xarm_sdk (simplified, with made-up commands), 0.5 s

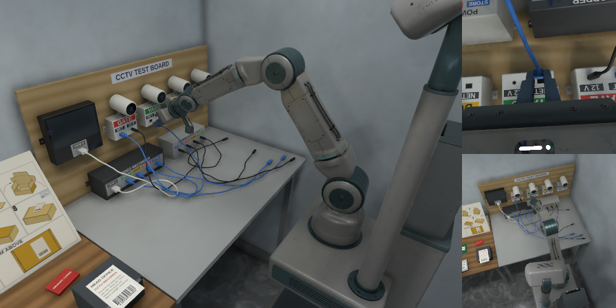R 777 49 203, 78 1 -62, -2 100 -1, 14. Base. Camera -84 785 717, 49 -71 -51, -81 -59 3
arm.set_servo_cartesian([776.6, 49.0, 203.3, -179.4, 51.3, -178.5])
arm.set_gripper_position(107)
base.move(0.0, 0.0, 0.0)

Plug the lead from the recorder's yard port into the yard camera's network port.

arm.set_servo_cartesian([781.8, 50.2, 208.4, -179.6, 50.9, -178.1])
arm.set_gripper_position(0)
